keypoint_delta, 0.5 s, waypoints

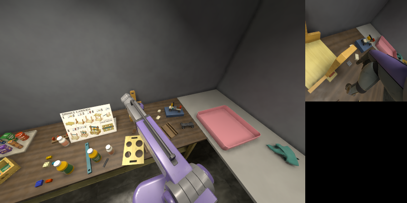R -125 720 647, -8 100 -4, 88 9 46, 42, tips 15 6 122, 16 89 122, 7 36 87, -9 31 78, -18 32 70. Base. Camera 897, 0 67 74, 100 0 0

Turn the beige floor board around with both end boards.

R472616488506501569506489545i500500500m499500500r500500500l500500501 B500500500
